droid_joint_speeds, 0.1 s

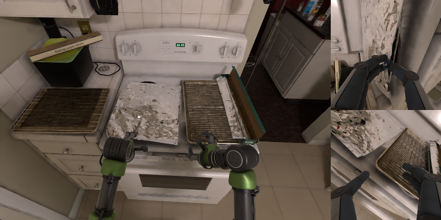R joints -3 -10 137 36 -102 44, 495 -118 78, 80 18 -57, 51 -71 49, 73, tips 0 -46 145, 12 44 147, -12 45 147. L joints -9 -8 128 -4 -101 9, 537 179 34, 87 3 -50, -50 -1 -87, 0, tips 0 4 146, 12 -5 148, -12 -4 147. Torso joints 613. Camera 111 4 702, 67 3 -74, 5 -100 0

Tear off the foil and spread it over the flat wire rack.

[-0.38, 0.53, -0.58, -0.35, -0.20, -0.13, 0.42, 0.000, 0.000, 0.000, 0.000, 0.000, 0.000, 0.000, 0.000, 0.000, 0.00, -0.01, 0.01, 0.00, 0.00, 0.00, 1.00, 0.000, 0.000, 0.000, 0.000, 0.000, 0.000, 0.000, 0.000, 0.000, 0.000]
